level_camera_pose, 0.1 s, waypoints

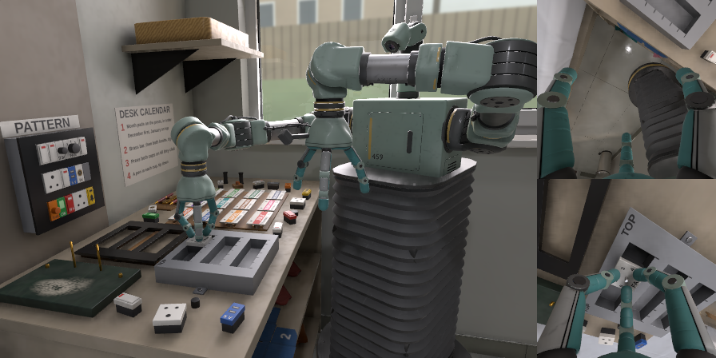R -182 334 797, -1 100 -1, 96 1 -28, 22, tips 0 -19 146, 17 9 146, -16 9 146. L 116 200 679, 0 100 0, -70 0 71, 142, tips 0 82 147, 71 -41 147, -71 -41 147. Base. Camera 398, -1 24 97, 100 3 0
R455584449499600499596501472022t500500500i500500500m500500500 L529550420500600500430500571142t500500500i500500500m500500500 B500500500

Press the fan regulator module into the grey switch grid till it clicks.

R455588449500600500596500472000t500511495i486492493m514492493
